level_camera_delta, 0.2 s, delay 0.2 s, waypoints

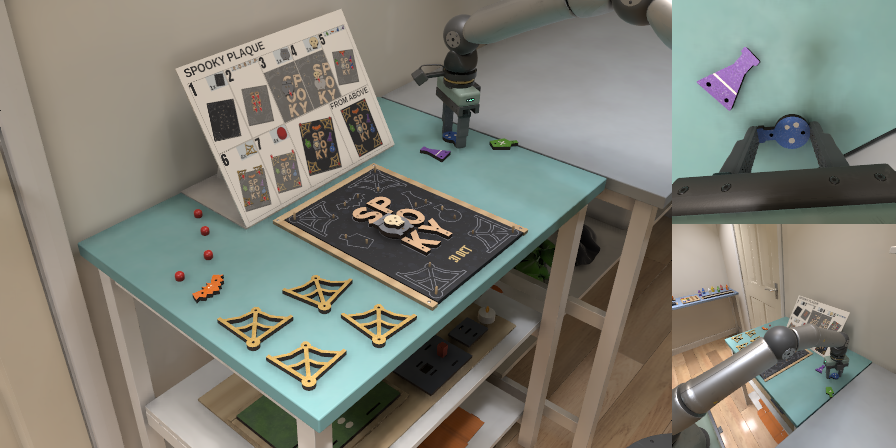R 244 723 1398, 0 100 0, -31 0 95, 57. Base. Camera 1537, -1 56 83, 100 1 0

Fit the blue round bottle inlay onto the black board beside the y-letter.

R500484499499500500492 B500501500
